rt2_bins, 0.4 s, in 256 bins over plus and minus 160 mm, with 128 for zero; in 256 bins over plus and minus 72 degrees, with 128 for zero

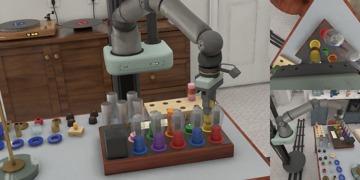R 720 182 123, 0 -1 -100, 71 -70 0, 30. Base. Camera 1767 -186 675, -91 11 -39, 15 99 -7

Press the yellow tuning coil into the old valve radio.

0 128 128 107 128 128 128 253 128 128 128
